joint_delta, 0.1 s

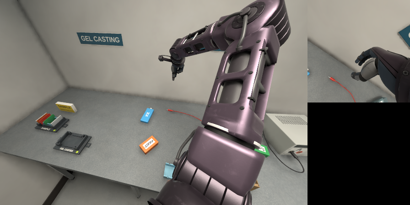R joints -6 130 -27 88 98 -43 68, 391 -597 282, 0 0 -100, 42 -91 0, 28, tips 12 19 104, 20 59 105, 5 60 105, -8 34 55, -18 33 50. Torso joints 707. Base. Head -50 40. Camera 104 -69 587, 49 -58 -65, -77 -64 0

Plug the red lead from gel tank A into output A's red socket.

R500501500500500500500499t500500500i500501500m500500500r500500500l500500500 T473 B500500500
